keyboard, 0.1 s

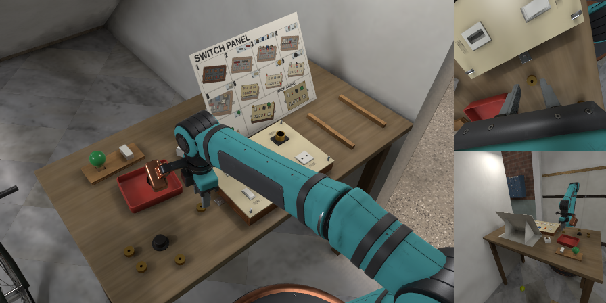R -52 817 618, 0 100 1, 44 1 -90, 40. Base. Camera 1710, 1 72 69, 100 -2 0

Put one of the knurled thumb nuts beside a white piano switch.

> f2
